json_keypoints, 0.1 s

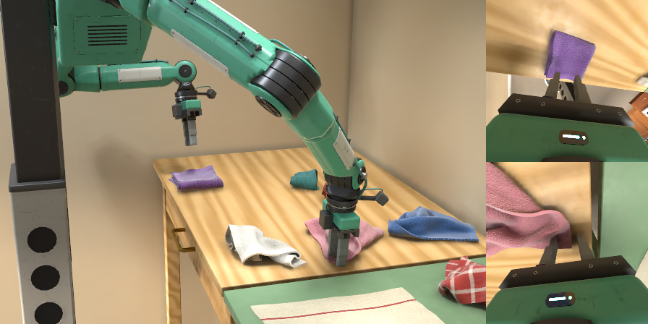R 524 -295 156, -1 8 -100, 0 -100 -8, 40. L 320 370 263, 2 -31 -95, 18 -93 31, 29. Base. Camera -76 -1675 846, 25 92 -30, 96 -26 0
{"right": {"points": [525.5, -303.9, 275.5, 524.3, -264.6, 158.3, 524.3, -324.4, 153.6]}, "left": {"points": [317.9, 407.5, 376.9, 324.2, 347.0, 270.6, 315.4, 392.6, 255.3]}, "base": [0.0, 0.0, 0.000]}

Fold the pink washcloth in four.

{"right": {"points": [525.3, -303.0, 273.7, 524.0, -266.8, 156.1, 524.0, -320.6, 152.0]}, "left": {"points": [317.7, 407.3, 377.0, 324.0, 346.9, 270.6, 315.3, 392.5, 255.4]}}
